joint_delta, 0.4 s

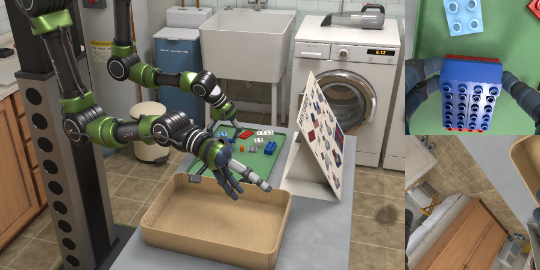R joints 18 6 105 -4 -29 -153, 676 -381 1058, 72 1 -69, -59 53 -60, 126, tips 0 -75 146, 12 74 147, -12 74 147. L joints -8 -14 107 -15 -56 -157, 437 196 836, 0 1 -100, 98 19 0, 57, tips 0 36 145, 12 -38 146, -12 -38 146. Torso joints 712. Base. Camera 871 -1201 1676, -30 82 -49, 94 33 -3

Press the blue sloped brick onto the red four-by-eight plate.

R500501499499501501500t500500500i500500500m500500500 L498503470494525511485t500474493i500524495m500524495 B500500500
